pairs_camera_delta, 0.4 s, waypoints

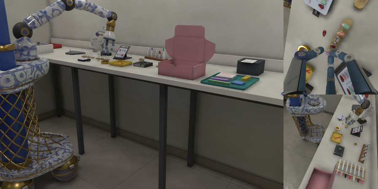R -252 -307 1948, -16 98 9, 61 2 79, 15, tips 0 -29 147, 7 5 146, -8 5 147. Base. Camera 1153, -1 -95 -30

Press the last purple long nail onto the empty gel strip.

position x=-132 y=-3 z=-1 rotation rx=+8.7 ry=+1.5 rz=-6.4 grip=-3 thumb thumb_x=+0 thumb_y=+1 thumb_z=+0 index index_x=-1 index_y=+0 index_z=-1 middle middle_x=+1 middle_y=-1 middle_z=+0
